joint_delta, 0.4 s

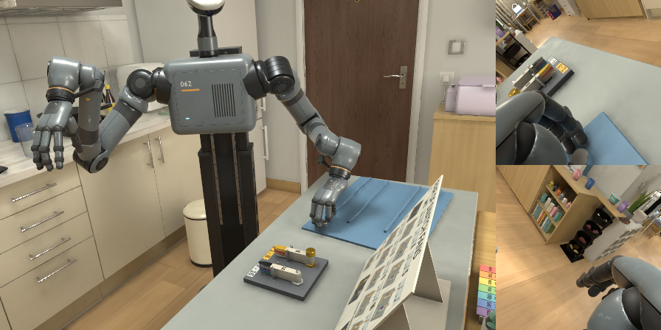R joints 19 38 9 138 41 -115 29, 480 -301 325, 0 1 -100, 100 0 0, 96, tips 17 -13 122, 29 106 123, 6 107 125, -18 107 121. L joints -43 25 15 137 58 -68 -44, 297 344 24, 0 0 -100, -79 61 0, 31, tips 17 -23 123, 26 -70 125, 6 -70 125, -13 -40 66. Torso joints 706. Base. Camera 1338 241 596, -93 -10 -34, -8 99 -7

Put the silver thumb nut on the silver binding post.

R501500500499500500500500t500500500 L500500501501502499500485t500493500i499508500m500508500r500500500 B500500500
